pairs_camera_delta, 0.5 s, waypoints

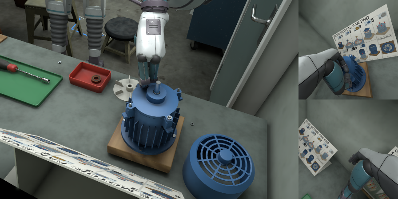R -411 -180 446, -12 67 74, -4 74 -68, 119, tips 21 -14 152, 30 130 154, 6 130 155. L -16 -51 647, -11 72 68, -13 -69 71, 0, tips 24 -46 133, 27 -71 136, 9 -54 85. Base. Camera 621, 12 -67 -73

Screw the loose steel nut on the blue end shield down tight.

R: position x=+0 y=+0 z=+0 index index_x=+0 index_y=+0 index_z=+0 middle middle_x=+0 middle_y=+0 middle_z=+0 | L: position x=+1 y=+2 z=+0 rotation rx=-2.7 ry=+31.3 rz=+33.6 thumb thumb_x=+1 thumb_y=-7 thumb_z=-4 index index_x=+2 index_y=+9 index_z=-4 middle middle_x=+0 middle_y=+0 middle_z=-5 | base forward=+0 left=+0 turn_left=+0.0
